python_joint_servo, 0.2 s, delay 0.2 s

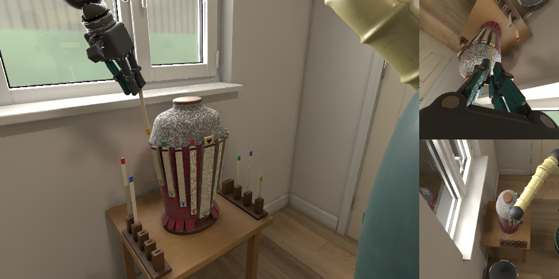R joints 138 -15 60 67 -52 -98 126, 699 260 533, 20 -44 -87, 89 45 -2, 11. Torso joints 430. Base. Camera 57 496 627, 75 -56 -35, -60 -80 0
arm.servo_j([2.404, -0.269, 1.045, 1.161, -0.911, -1.704, 2.190])
arm.gripper.move(0.011)
torso.move(0.430)
base.move(0.000, 0.000, 0.000)

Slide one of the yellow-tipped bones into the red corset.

arm.servo_j([2.365, -0.275, 1.045, 1.113, -0.925, -1.768, 2.288])
arm.gripper.move(0.000)
